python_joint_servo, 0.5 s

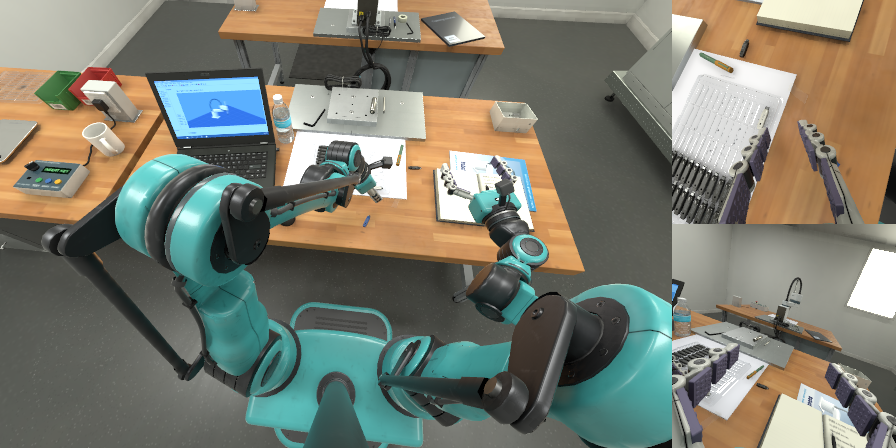R joints 34 2 150 85 48 90, 507 -275 1007, 97 24 -7, 24 -97 6, 116. L joints -19 19 136 16 67 136, 521 -60 831, 29 -37 -88, -85 -52 -7, 43. Torso joints 11. Camera 37 6 1499, 47 5 -88, 11 -99 0
right.servo_j([0.602, 0.039, 2.621, 1.475, 0.843, 1.573])
right.gripper.move(0.116)
left.servo_j([-0.335, 0.324, 2.374, 0.275, 1.162, 2.381])
left.gripper.move(0.043)
torso.move(0.011)

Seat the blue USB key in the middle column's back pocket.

right.servo_j([0.601, 0.040, 2.621, 1.474, 0.842, 1.574])
left.servo_j([-0.402, 0.206, 2.652, 0.168, 0.929, 2.832])
